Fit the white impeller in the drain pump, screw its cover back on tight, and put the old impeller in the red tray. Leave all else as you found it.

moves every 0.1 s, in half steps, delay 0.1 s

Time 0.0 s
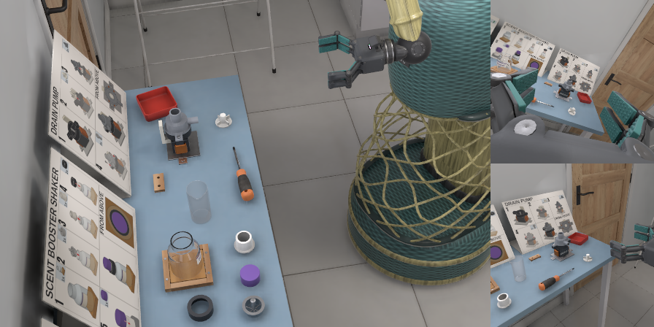C546 R537788612401507488487486598112e563686681

hold
B500500506
B500500521
R501500498 B500500538
R502500496 B500500550
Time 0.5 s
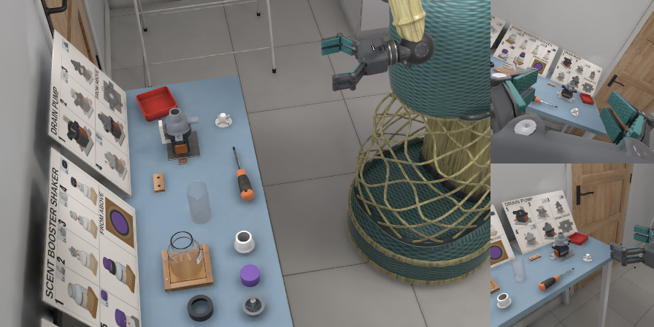C546 R541788608402507484483486598112e563686679

B500500553
B500500547
B500500533
hold
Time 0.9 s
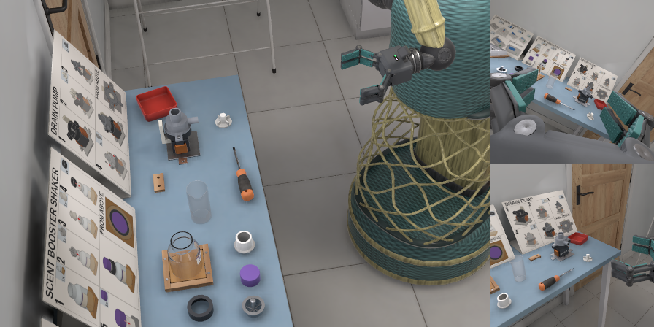C546 R554788594405507470469486594112e566686667

R498500504
hold
R500500500
hold
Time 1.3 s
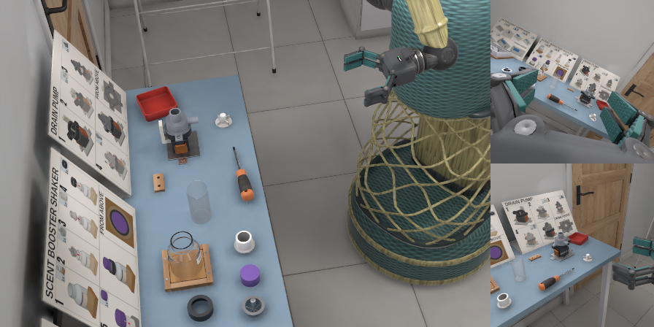C546 R555788594405507469468486594112e567686665

hold
hold
R485504490513480496500
R471510478527458491500
R460512477531448491500
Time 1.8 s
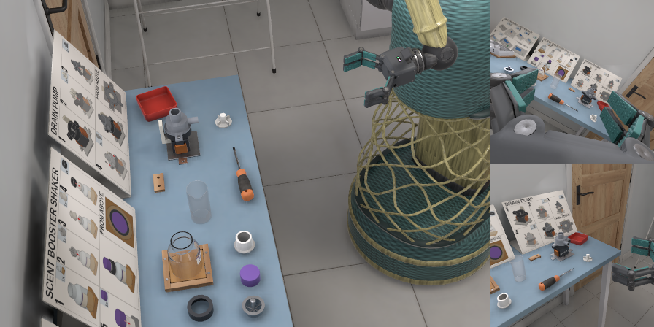C546 R554789592407509464463483591112e563685668

R461512476533442492500
R463512472536438496500e375512623
R460510473535434498500e377524633
R459508475534432504500
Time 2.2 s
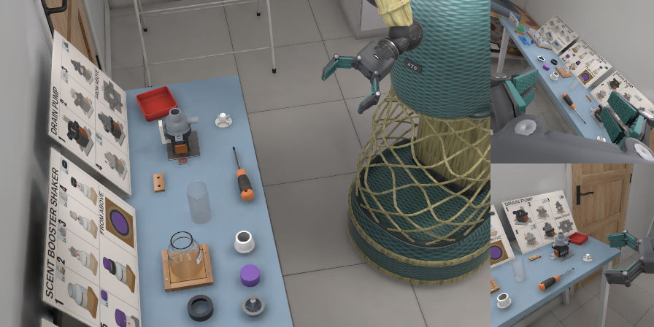C546 R545791586429526434430465562112e539686689

R460506473532428512500
R462508474529426517500
R463508477525428522500
R463508477523428525500
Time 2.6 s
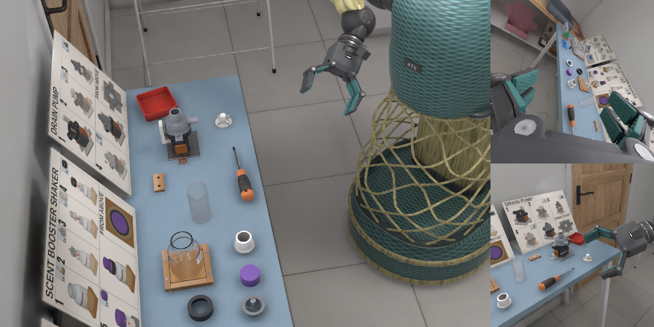C546 R537793580466541416414449510112e518694714

R463512477521428529500
R464514477519430532500
R463516477517430533460
R463518477517430533460
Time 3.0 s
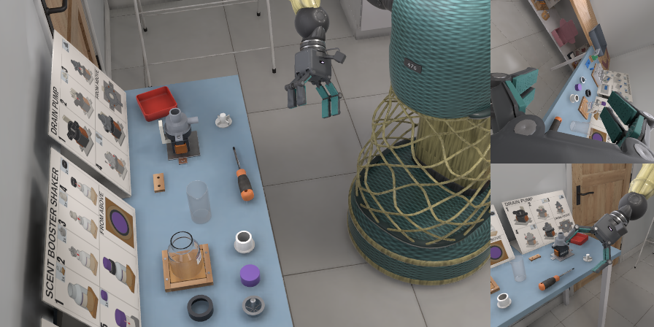C546 R528795575501552415436435459112e510699723

R462518478516432535460
R463516479516434535460e477522457
R463514479516434535479e477522448
R462516478517434538500e480522438
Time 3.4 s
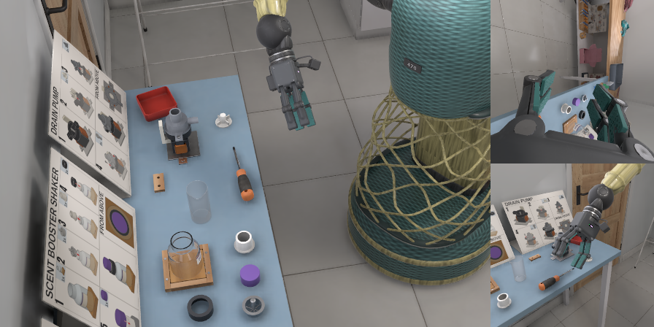C546 R520799571527566430485431429063e504704717

R463516479518434536500e487520428
R463514479519434534500
R464512477521432533500
R463514477525434531500
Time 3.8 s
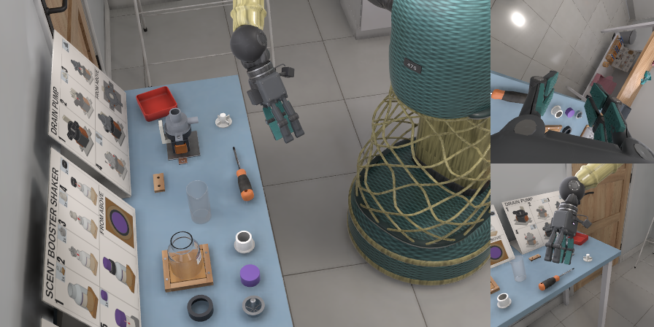C546 R511802566536583457541445427060e501709702

R463514477528434530500
R462512478530434529500
R460512477536436527500
R458514477540438523500
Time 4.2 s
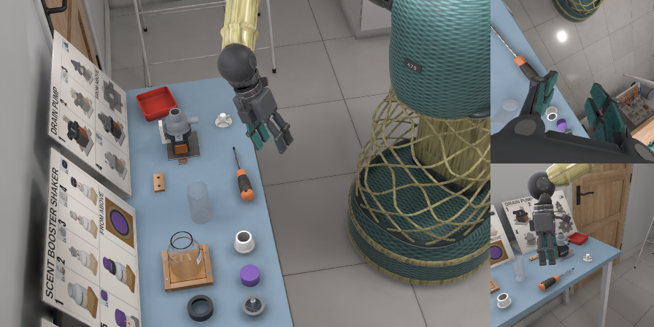C546 R502805562529596493582472451060e504713679

R456516476545440521500e540548368
R455518477551442519500e544560365
R457524478554446516500
R466546487554454512500
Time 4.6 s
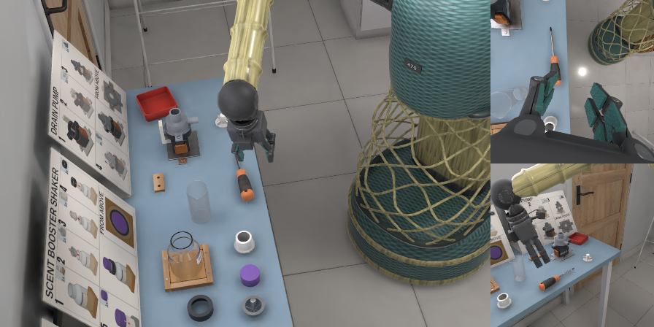C546 R492808557508594534599495489060e512723651

R476576499552462508500
R485584508539472506500
R495570511525484504500
R501542512514492503500
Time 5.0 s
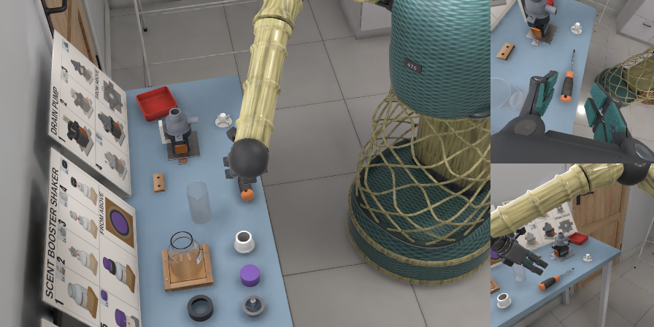C546 R485821556489575565599500516060e519740630

R502520505
hold
R500502500
hold
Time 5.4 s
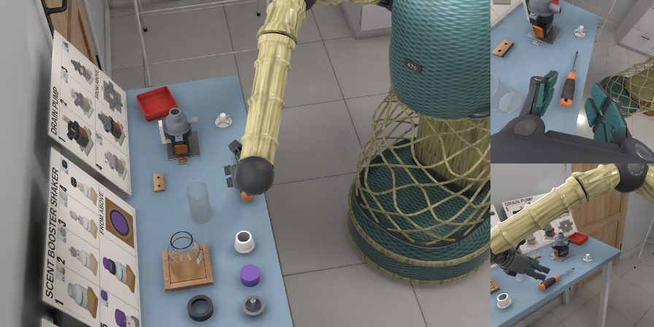C546 R485827558486571569598500520060e520743627

hold
R500520509502500501490e489508504
R498542517
R495556522
R496558525500498500500
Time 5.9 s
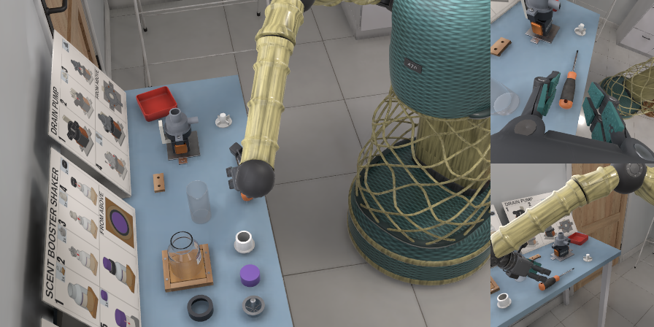C546 R485832559486570570598500520050e518745627

R497550523
R498540521
R496532521
R496524521
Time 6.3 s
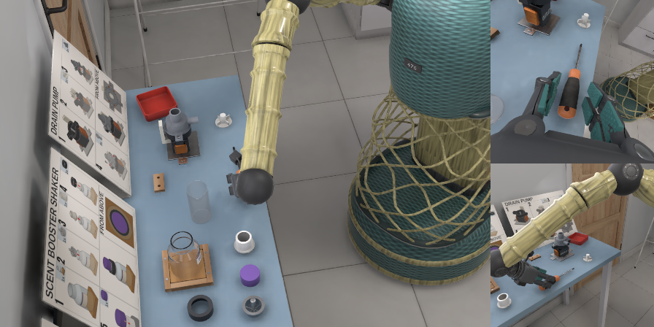C546 R484843565485570570598500521050e515747628

R497512514e487500512
R499504506
hold
hold
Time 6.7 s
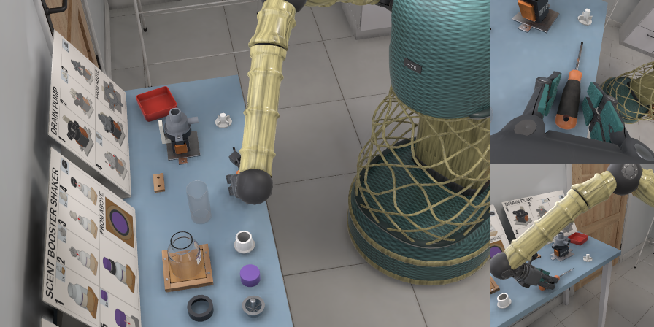C546 R484846568485570569598500521050e513747630

R500502500500500500460
R500502500500500500460
R500502500500500500460
R502502501500500500463
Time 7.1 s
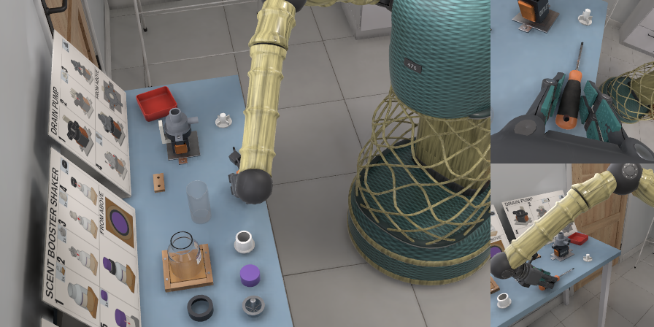C546 R483846568485570569598500521033e513747630

hold
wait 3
R496454507480502495500
R492402516458504490500e466398606
R485368530447506489500e456382648
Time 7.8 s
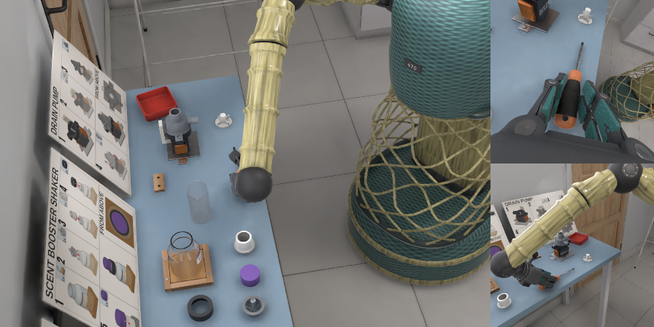C546 R483844568486574566598500521032e513743633

R476370539445506490500e454396665
R460378547446510491500e453414680
R451378561446512491500e453434689
R443384572448514492500e458454694
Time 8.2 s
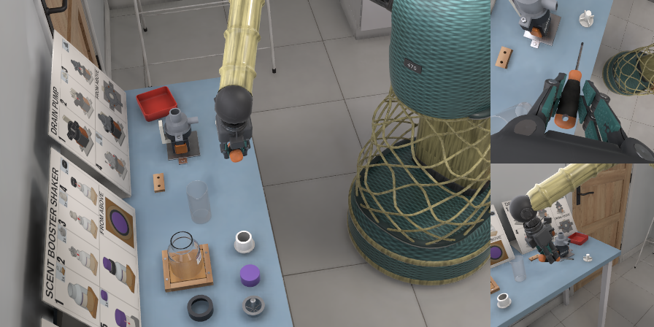C546 R478817576494595532599501516032e503720668

R436396582452514493500e463474692
R431404584453516496500e469492693
R432414589453516496500
R438424592453516499500
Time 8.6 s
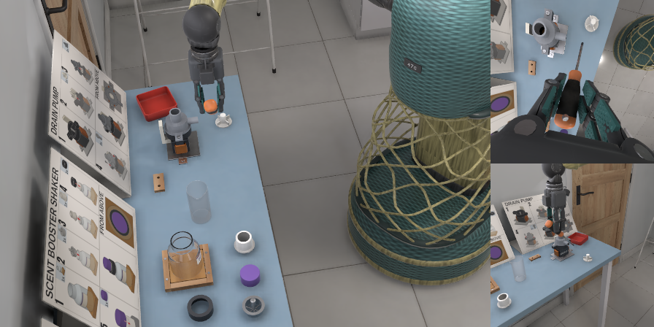C546 R464793593499600494600501505032e495713711

R440436593455516500500
R441458594459514502500e488558669
R443478594461514502500
R445490591460514504500
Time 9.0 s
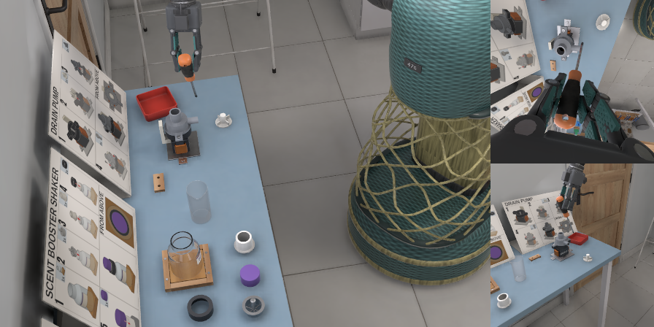C546 R449779616496590457600501492032e493725758

R453510579462512505500
R463534560469512504500
R478546520481508502500e492560552
R495540488495502502500e488524505
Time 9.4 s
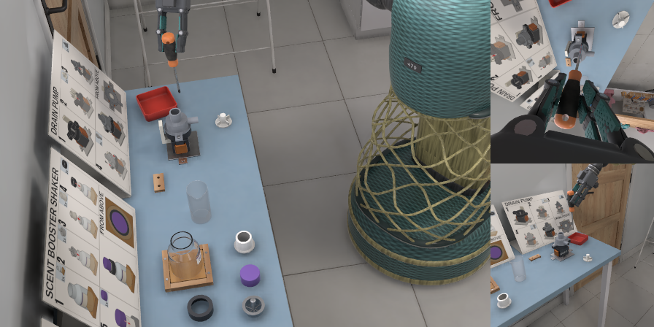C546 R440782631489577437599500483032e492740778

R503522481e494500490
hold
hold
hold
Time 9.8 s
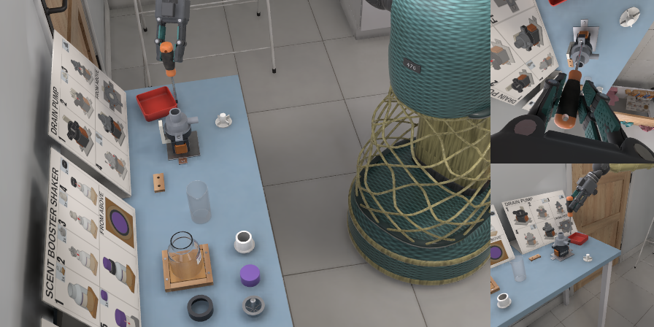C546 R439788629488575435598501482032e491742778

hold
hold
R504496496
R503498495
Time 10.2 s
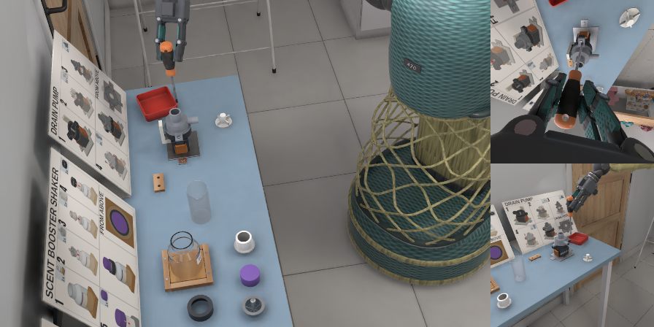C546 R439788630488575435598501482032e491743779

hold
hold
hold
hold
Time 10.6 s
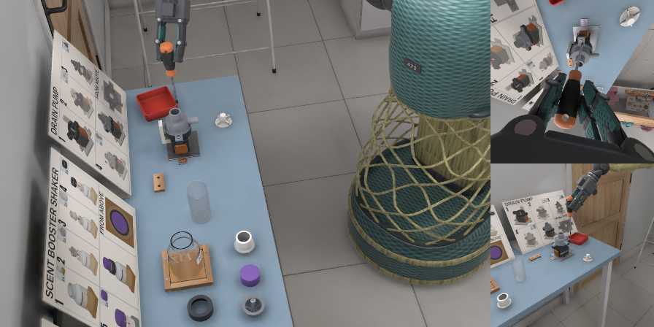C546 R439788629488575435598501482032e491742778

R496512491
R491524487497500501500
R493520487
R497508496
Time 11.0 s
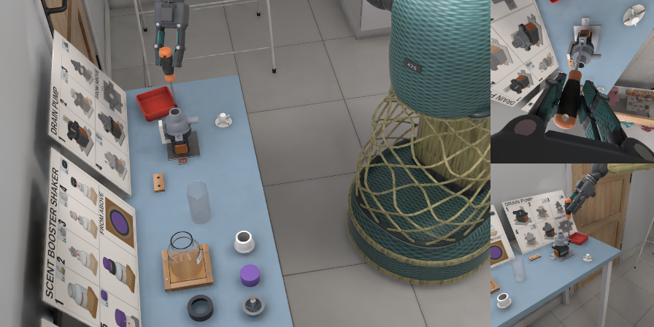C546 R437791627488575435598501482032e490743777

hold
R503498499
hold
hold
hold
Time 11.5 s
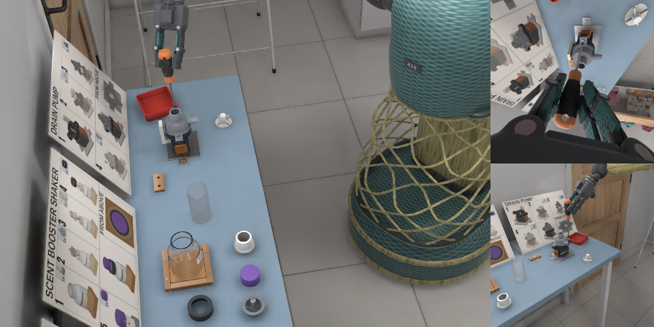C546 R437792627488574434598501482032e489743776

hold
R502504492502500501500
R503510486
R504512488503502499500
R504510493
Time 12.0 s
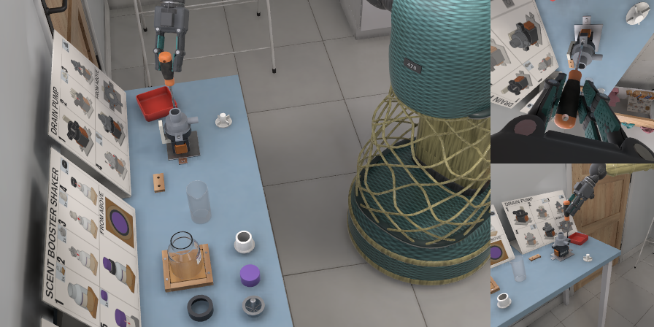C546 R437793625487575435598501482032e489742775

R502510496
R501510498
R501512498
hold
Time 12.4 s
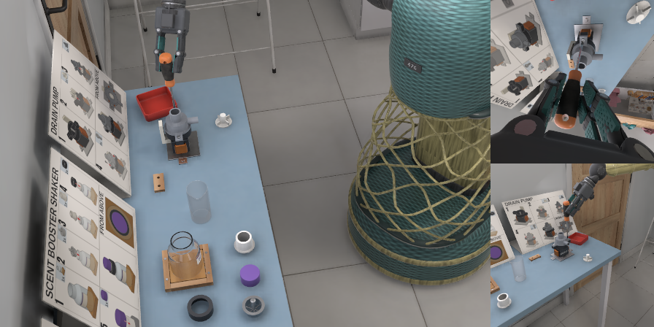C546 R437793625486575435598502481032e489741774

hold
hold
R499500497
R501490498
R502488501
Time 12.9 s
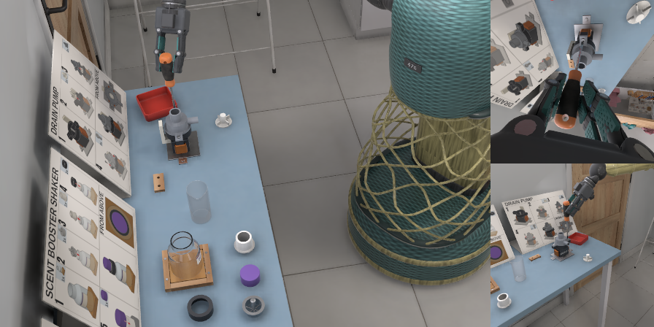C546 R437793625487575435598501481032e489741774

hold
R501498503
R500504500
hold
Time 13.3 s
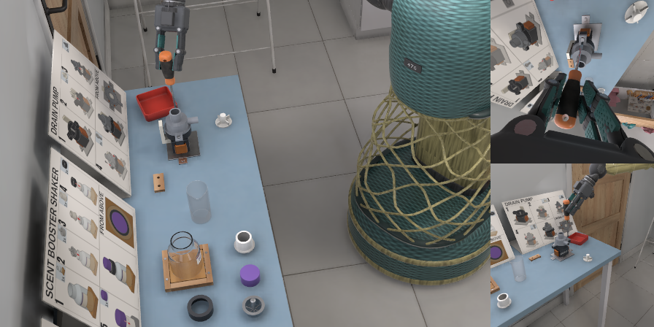C546 R438792625487576436598501481032e489740774

hold
hold
hold
R500504500499498502500
R500508500
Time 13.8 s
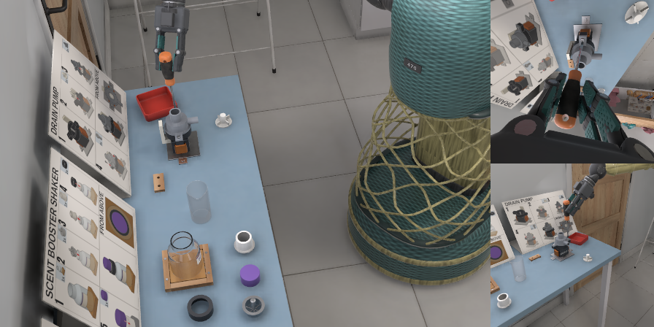C546 R437792625487576436598501481032e489740774

R502508501
hold
R501502498
R501502498
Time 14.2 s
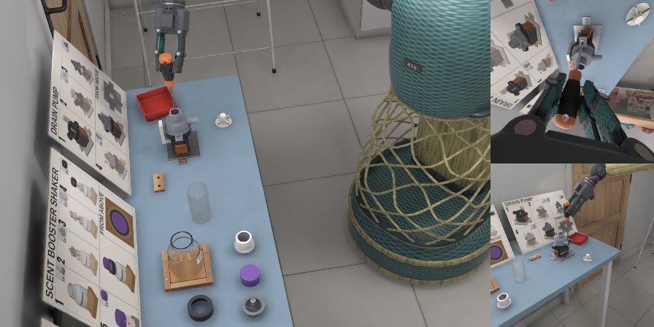C546 R437794626487575435598501482032e489741774

hold
hold
R500502500512500499500
R500500500524500497500
